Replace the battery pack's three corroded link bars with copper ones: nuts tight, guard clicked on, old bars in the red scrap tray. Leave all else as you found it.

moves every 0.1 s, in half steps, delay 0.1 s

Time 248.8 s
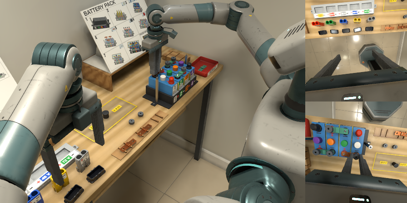C538 R502669520500600500431500428024e588603523 L457630358500600500553500585128e452584276

R503498497500644500500
R503498497499644499500e490486496
R503498497499644499500
R503498497500644497500
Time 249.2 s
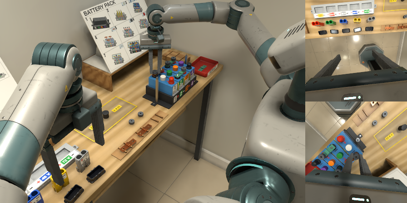C538 R502669520500600500400500502024e588602523 L457630358500600500553500585128e452584276

R503498497501644499500
R503498497500644497500
R501498499499636499500
R501498499499598499500
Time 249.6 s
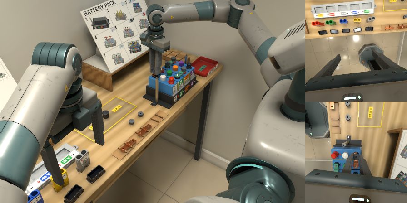C538 R502669520500600500435500576024e588600523 L457630358500600500553500585128e452584276

R501498499499554499500
hold
hold
hold
